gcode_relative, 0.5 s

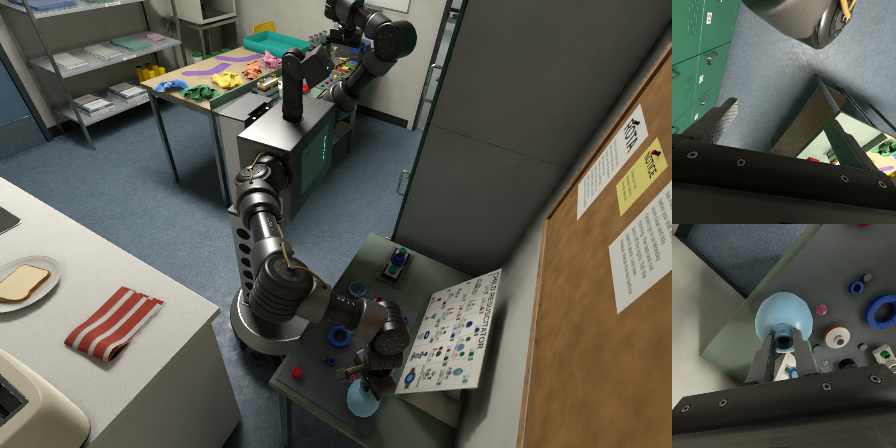R 522 -523 903, 0 0 -100, -77 64 0, 23. L 76 379 1361, -6 15 -99, -99 -12 4, 110. Base. Camera 484 -893 1807, -19 69 -69, 93 35 9

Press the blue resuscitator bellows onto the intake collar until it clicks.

T1 G91 G1 X-4.2 Y106.1 Z34.1 A0.1 B0.3 C4.5 S0.0
